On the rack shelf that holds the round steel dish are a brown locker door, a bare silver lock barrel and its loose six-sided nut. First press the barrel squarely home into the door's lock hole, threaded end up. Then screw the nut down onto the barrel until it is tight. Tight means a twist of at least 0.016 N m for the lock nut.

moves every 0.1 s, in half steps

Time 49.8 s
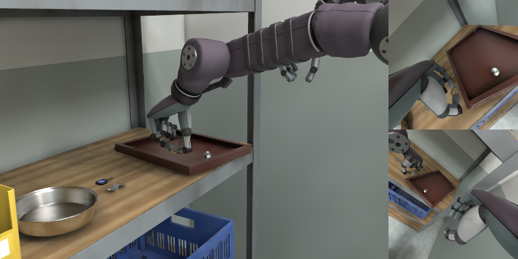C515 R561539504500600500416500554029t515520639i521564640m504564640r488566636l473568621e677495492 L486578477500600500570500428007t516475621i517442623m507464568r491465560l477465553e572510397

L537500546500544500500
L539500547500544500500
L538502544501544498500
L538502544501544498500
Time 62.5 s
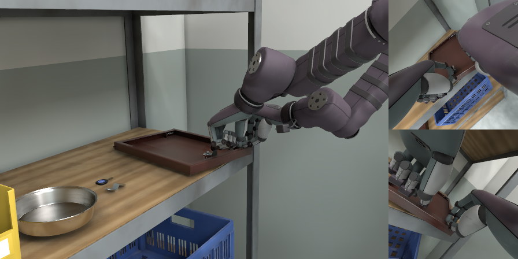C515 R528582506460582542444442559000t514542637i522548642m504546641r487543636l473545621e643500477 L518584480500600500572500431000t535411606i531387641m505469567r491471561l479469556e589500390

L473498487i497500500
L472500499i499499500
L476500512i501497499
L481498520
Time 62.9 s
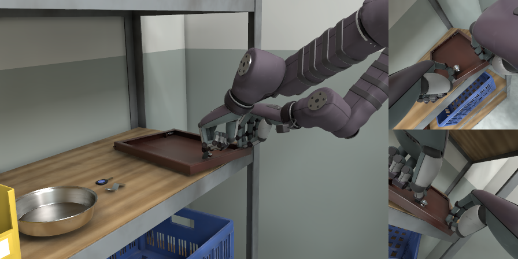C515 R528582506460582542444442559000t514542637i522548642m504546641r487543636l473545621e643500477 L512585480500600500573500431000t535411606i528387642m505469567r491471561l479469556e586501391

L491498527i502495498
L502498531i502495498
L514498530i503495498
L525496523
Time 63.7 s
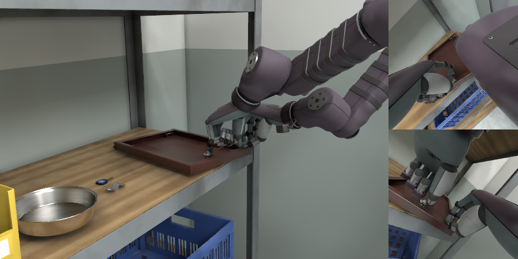C515 R528582506460582542444442559000t514542637i522548642m504546641r487543636l473545621e643500477 L517584485500600500572501431000t535411606i533378638m505469567r491471561l479469556e587501393

L513500473i498505502
L502500468i497506503
L489500469i496506503
L478500474
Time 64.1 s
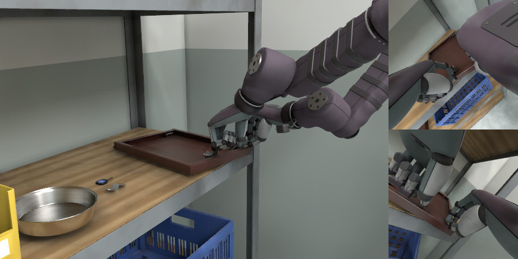C515 R528582506460582542444442559000t514542637i522548642m504546641r487543636l473545621e643500477 L518585480500600500572500431000t535411606i531386642m505469567r491471561l479469556e589500390

L471498486i496500500
L472498499i498500500
L476498512i500498499
L481498520
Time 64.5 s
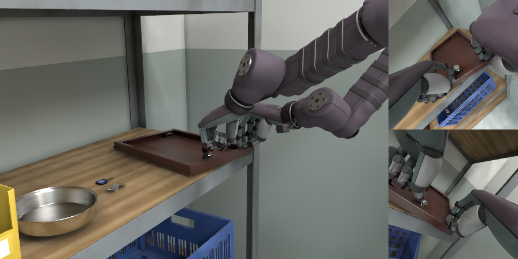C515 R528582506460582542444442559000t514542637i522548642m504546641r487543636l473545621e643500477 L512585480500600500572500431000t535411606i528387642m505469567r491471561l479469556e587501391

L490498528i502497499
L502498531i502496498
L514498530i503495498
L525498523
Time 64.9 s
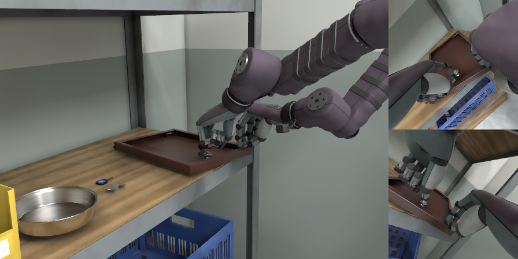C515 R528582506460582542444442559000t514542637i522548642m504546641r487543636l473545621e643500477 L512585484500600500573500432000t535411606i528380639m505469567r491471561l479469556e585502394

L531498513
L534500501i502502501
L531500489i501504501
L524500479
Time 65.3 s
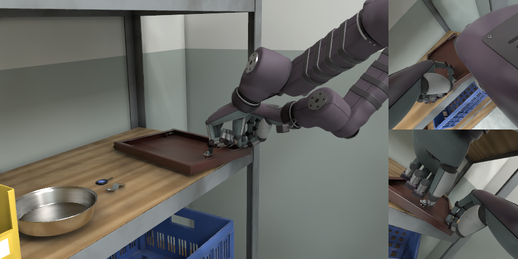C515 R528582506460582542444442559000t514542637i522548642m504546641r487543636l473545621e643500477 L518585485500600500572501431000t535411606i532378638m505469567r491471561l479469556e587501394

L511498472i499506502
L500500468i498505502
L489500469i497504502
L480500475i497502501
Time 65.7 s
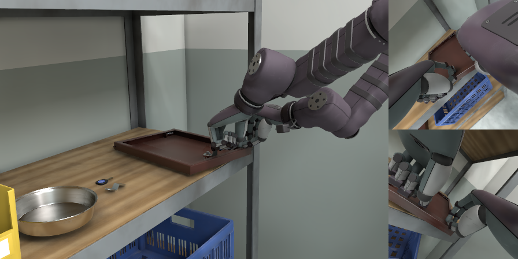C515 R528582506460582542444442559000t514542637i522548642m504546641r487543636l473545621e643500477 L518585480500600500572500431000t535411606i533385641m505469567r491471561l479469556e589500390

L473498487i497500500
L470498499i497498500
L473498513
L480500522i499495499
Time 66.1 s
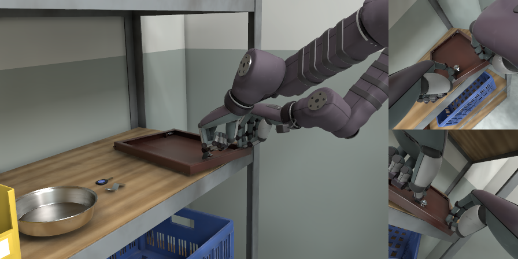C515 R528582506460582542444442559000t514542637i522548642m504546641r487543636l473545621e643500477 L512585480500600500572500431000t535411606i527386642m505469567r491471561l479469556e587501391

L490498528
L502498531
L515498528i502497499
L525498523i503497498
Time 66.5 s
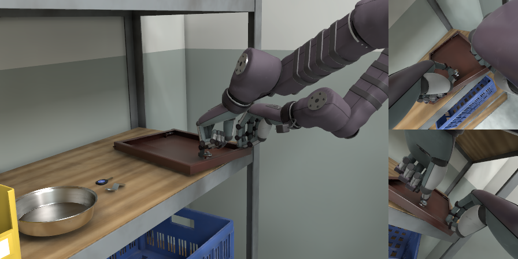C515 R528582506460582542444442559000t514542637i522548642m504546641r487543636l473545621e643500477 L512585484500600500573500432000t535411606i527380640m505469567r491471561l479469556e585502395

L531498513i504500499
L532500500
L529500488i502504501
L524500478
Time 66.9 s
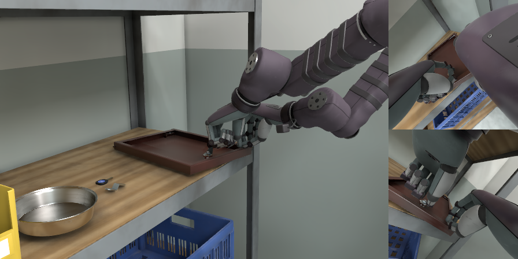C515 R528582506460582542444442559000t514542637i522548642m504546641r487543636l473545621e643500477 L517585485500600500572501431000t535411606i532378638m505469567r491471561l479469556e587501394

L514500471
L502500468i498503502
L488500471i497503502
L478500476i496504502
